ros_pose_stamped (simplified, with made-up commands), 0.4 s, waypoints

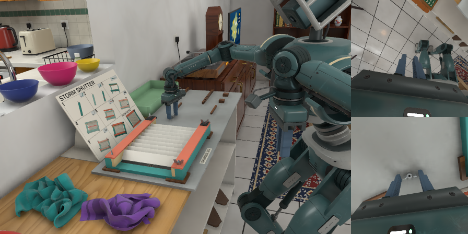R 470 -475 30, 0 0 -100, 64 77 0, 46. L 255 330 253, 0 0 -100, -8 -100 0, 18. Base. Camera 541 941 616, -6 -92 -39, -100 8 -5
right_pose: {position: {x: 0.4704, y: -0.4755, z: 0.0297}, orientation: {x: -0.340, y: -0.940, z: 0.000, w: 0.000}}
right_gripper: {position: 0.0456}
left_pose: {position: {x: 0.2549, y: 0.3296, z: 0.2528}, orientation: {x: 0.999, y: -0.038, z: -0.001, w: 0.001}}
left_gripper: {position: 0.0178}
base: {forward: 0.0000, left: 0.0000, turn_left: 0.000}

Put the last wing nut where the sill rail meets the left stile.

right_pose: {position: {x: 0.4703, y: -0.4754, z: 0.0294}, orientation: {x: -0.340, y: -0.940, z: 0.000, w: 0.000}}
right_gripper: {position: 0.0000}
